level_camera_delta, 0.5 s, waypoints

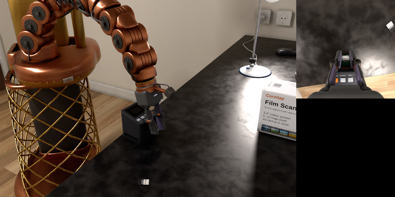R 9 537 835, 21 96 -18, -67 0 -75, 23. Camera 601, -2 46 89, 100 4 0

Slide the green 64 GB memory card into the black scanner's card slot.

R494500505500500501494
